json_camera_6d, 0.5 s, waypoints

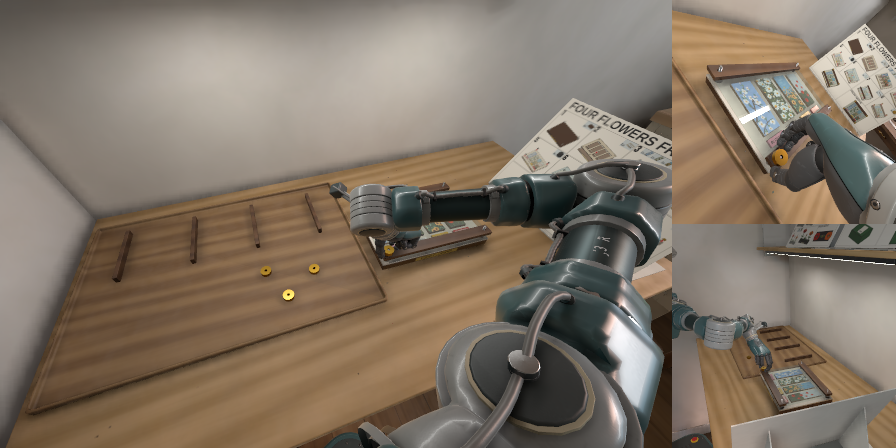R 125 57 626, 0 70 72, 74 -48 47, 32, tips 15 23 125, 24 70 126, 6 70 125, -10 40 66, -22 39 59. Base. Head -38 46. Camera 558, 0 -69 -72
{"arm": {"position": [0.125, 0.057, 0.626], "rotation": [-0.671, -0.531, 0.517, 0.741, -0.481, 0.468], "gripper": 0.032, "thumb": [0.015, 0.023, 0.125], "index": [0.024, 0.070, 0.126], "middle": [0.006, 0.070, 0.125], "ring": [-0.010, 0.040, 0.066], "little": [-0.022, 0.039, 0.059]}, "base": [0.000, 0.000, 0.000], "head": [-0.662, 0.804]}

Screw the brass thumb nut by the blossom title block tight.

{"arm": {"position": [0.126, 0.056, 0.623], "rotation": [-0.957, 0.205, -0.204, -0.289, -0.682, 0.672], "gripper": 0.032, "thumb": [0.015, 0.023, 0.125], "index": [0.024, 0.070, 0.126], "middle": [0.006, 0.069, 0.125], "ring": [-0.010, 0.040, 0.066], "little": [-0.021, 0.039, 0.060]}, "base": [0.000, 0.000, 0.000], "head": [-0.661, 0.804]}
